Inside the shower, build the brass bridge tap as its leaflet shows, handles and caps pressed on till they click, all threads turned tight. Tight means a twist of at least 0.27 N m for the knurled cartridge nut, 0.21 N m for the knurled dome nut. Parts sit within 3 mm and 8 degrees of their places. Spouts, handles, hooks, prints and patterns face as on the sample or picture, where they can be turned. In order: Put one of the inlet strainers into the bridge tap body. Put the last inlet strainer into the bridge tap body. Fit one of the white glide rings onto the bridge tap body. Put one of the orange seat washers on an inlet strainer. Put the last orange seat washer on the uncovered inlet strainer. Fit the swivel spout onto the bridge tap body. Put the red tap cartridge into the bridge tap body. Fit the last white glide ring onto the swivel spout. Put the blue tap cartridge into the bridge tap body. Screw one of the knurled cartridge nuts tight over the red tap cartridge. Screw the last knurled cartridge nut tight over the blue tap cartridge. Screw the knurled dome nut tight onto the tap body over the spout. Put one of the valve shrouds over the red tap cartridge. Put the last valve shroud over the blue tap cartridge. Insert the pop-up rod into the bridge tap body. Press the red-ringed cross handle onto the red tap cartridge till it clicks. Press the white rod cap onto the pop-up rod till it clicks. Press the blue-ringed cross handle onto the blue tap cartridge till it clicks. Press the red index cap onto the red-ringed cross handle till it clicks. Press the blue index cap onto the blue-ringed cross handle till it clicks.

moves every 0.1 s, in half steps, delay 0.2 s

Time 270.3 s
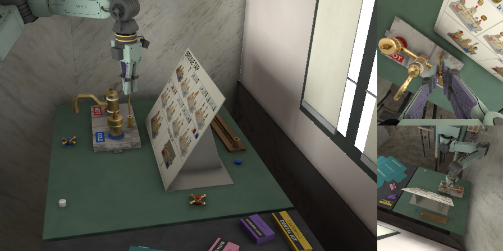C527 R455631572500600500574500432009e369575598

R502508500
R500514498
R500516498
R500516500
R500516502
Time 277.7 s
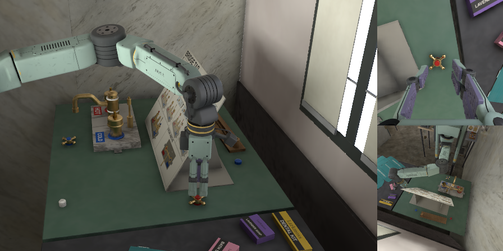C527 R510655479499600501496501400049e448589545

hold
hold
hold
R500506500e500494498
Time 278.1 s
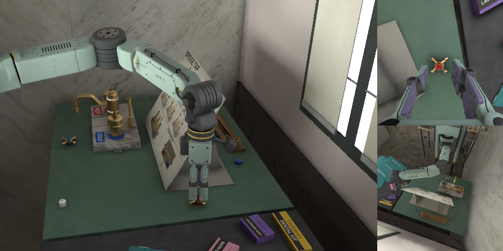C527 R510659480500600501495501400049e448591546

R498514498
R498526498498502500500
R498534498
R500530500
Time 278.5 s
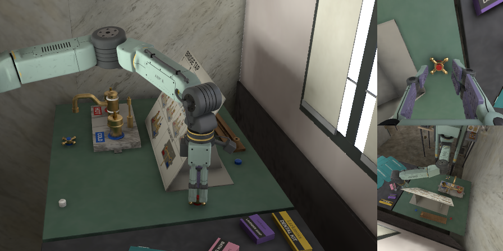C527 R510660480500600500495500400048e448591546

R498520500
R500510500
hold
hold
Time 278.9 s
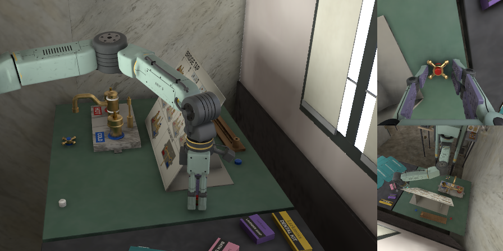C527 R509666480500600500494500400049e449594546

R500500500500500500476
hold
hold
hold
hold
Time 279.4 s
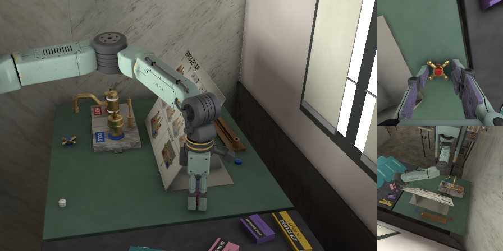C527 R509666480500600500494500400043e449595546

hold
hold
hold
hold
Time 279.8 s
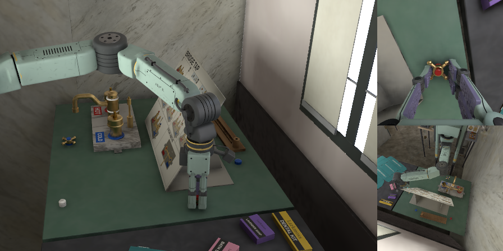C527 R509666480500600500494500400034e449595546

hold
R500492500
R496480498502498500500
R488466493502496500500
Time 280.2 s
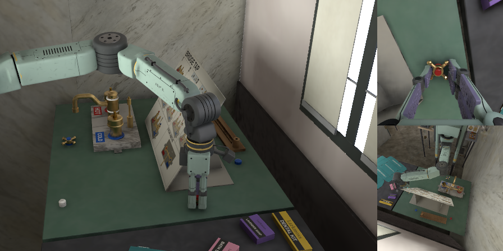C527 R509666480500600500494500400033e449595546

R475456487500492500500e496468502
R453442486500486500500e485458517
R432432493500482500500e477452531
R421434519500480502500e466454549
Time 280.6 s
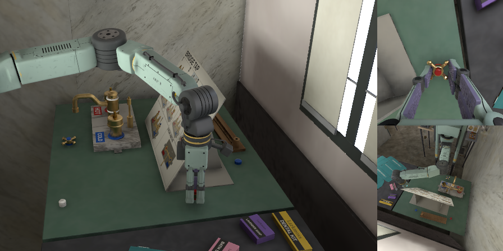C527 R507660479500600500497500400033e448591547

R422442547500478502500e451456568
R427454573500478502500e440464579
R436462585500478502500e432470581
R442468598500478502500e424476581
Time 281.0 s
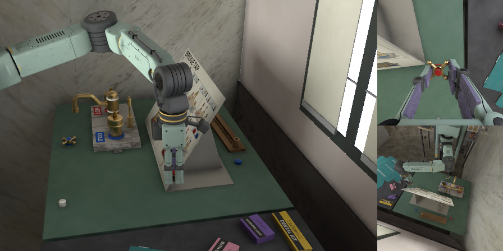C527 R492647482501600501512500401033e441581557

R448472600500478502500e421482577
R453476602500478502500e417484570
R455476606500478502500e411486566
R457478606500478502500e409490560
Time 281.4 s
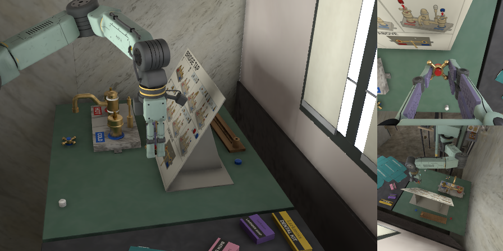C527 R480640501501600500527500404033e425576573

R459480606500480502500e408492554
R459478606500480502500e406492546
R459478606502478502500e406494540
R459478606502478500500e406498534
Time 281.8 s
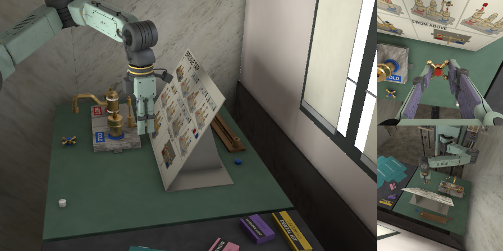C527 R471635523501600500541500409033e406573587

R459478604500478500500e407498528
R457476606500478502500e411498520
R457476602502480502500e415498514
R457478604502480500500e417500510
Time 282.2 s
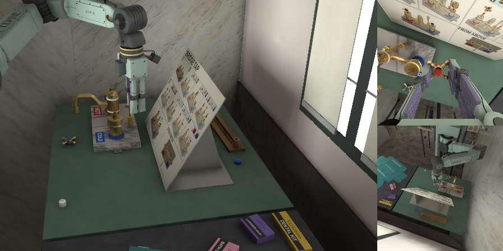C527 R462630545501600500555499417033e386573594

R455482602500478500500e420502506
R453488606500478500500e424506503
R453498604502480502500e430510501
R451508604502478502500e434516501
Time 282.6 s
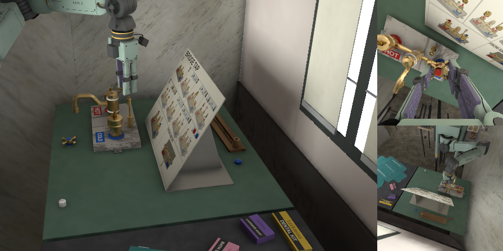C527 R454626564500600500566500425033e368573597

R452516600500478500500e438518499
R454524596500480500500e444518498
R460530584502482500500e456518498
R471530561502486500500e470516499
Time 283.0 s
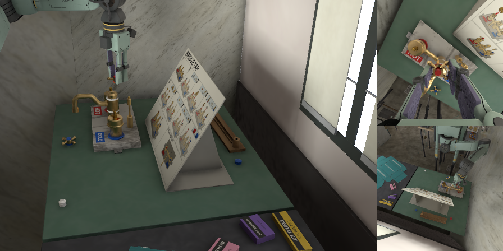C527 R443627589500600500578500438033e354576597

R480530539502490500500
R491528518
R498522506
R500514498
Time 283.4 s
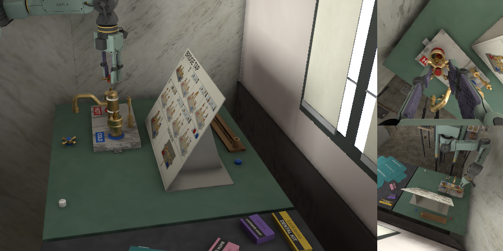C527 R437633602500600500584500446033e347580597

hold
hold
hold
R500504500
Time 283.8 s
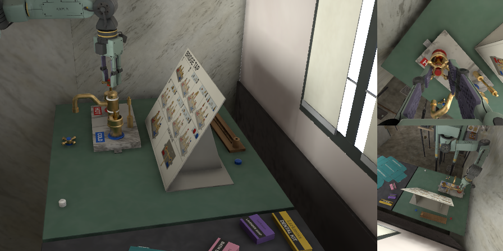C527 R436637603500600500585500447033e346582597

R500512502
R500518500
R500520500
R500518500
R500516500
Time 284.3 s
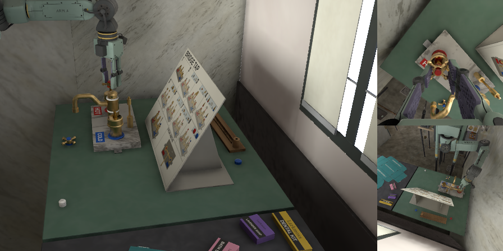C527 R436639603500600500585500447033e346583598

R500510500
hold
hold
R500510500e500496500
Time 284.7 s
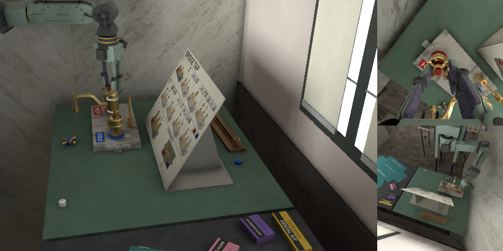C527 R436642603500600500585500447033e346585598

R500516500
R500524500
R500530500
hold
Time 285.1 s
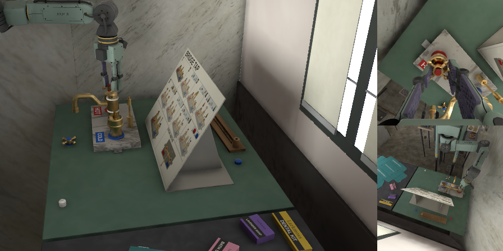C527 R436642603500600501585500447033e346584598

hold
R500522500
R500514500
R500506500
R500500500500500500515
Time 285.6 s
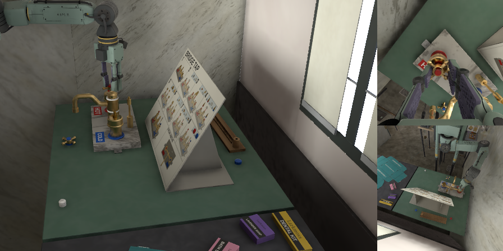C527 R436642603500600500585500447033e346584598

hold
hold
hold
hold
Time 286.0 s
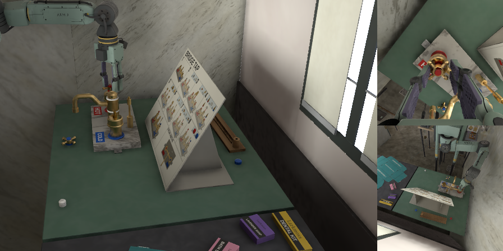C527 R437642603500600500585500447040e346585598

hold
R500488500
R500476500
R500468498e504482496
R500468494500500502481e500476494
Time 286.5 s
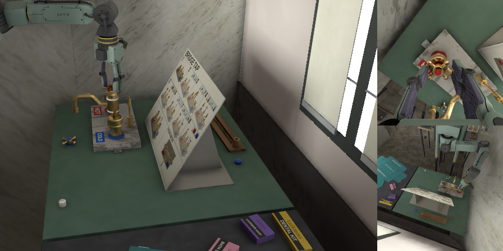C527 R436641603500600500585500447048e346584598

R499464476
R500460456
R499458428500498500500e500472492
R500462408e502468492
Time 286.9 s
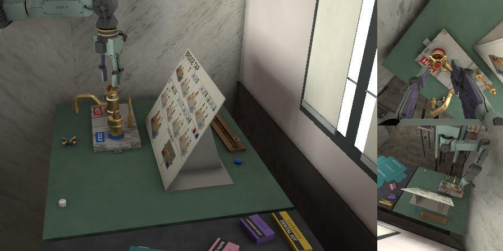C527 R436634601500600500585501447041e346580597

R499474396e506470492
R497486392e512476495
R497500390e516480497
R497510388e524482499
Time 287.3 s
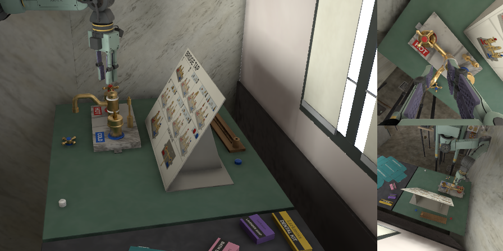C527 R436627586500600501585501447029e347574595

R497520390e536506510
R497526392e549524516
R499532392498498500500e558514513
R499534392e568496503
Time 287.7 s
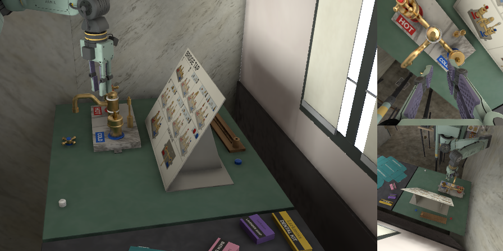C527 R435628560500600501585501447029e352571595

R501532392e580506505
R501530394e596520504
R501530392e604508495
R501528390
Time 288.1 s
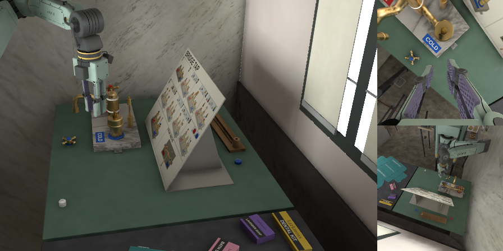C527 R435634538500600502585501448029e367572597

R499526392498498500500e617512479
R493528392
R489532393
R482534397
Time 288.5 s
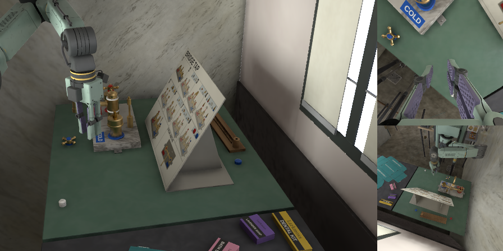C527 R435640516500600501586501449029e390573593

R476538397e615510435
R472540403e613530431
R472542411
R473542423
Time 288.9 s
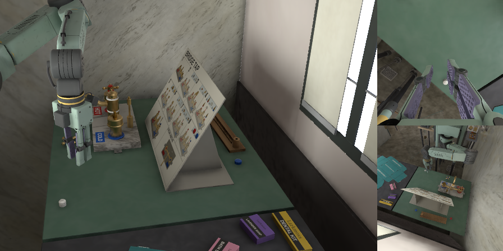C527 R431647494500600501586501449029e415573581

R478540445
R485534467
R493528486
R498522496
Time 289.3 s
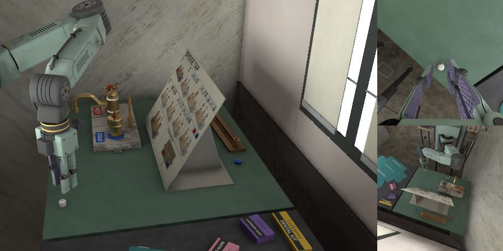C527 R425656478500600501586501449029e433577565

R500514500
hold
hold
hold
